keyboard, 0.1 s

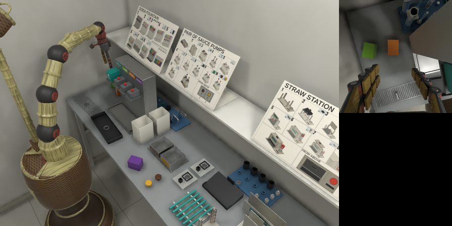R -457 1096 1827, 9 100 4, 45 -1 -90, 73. Base. Camera 1398, -1 65 76, 100 2 0

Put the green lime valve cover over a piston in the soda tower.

> a3 f23 w16 i1 e1 z3
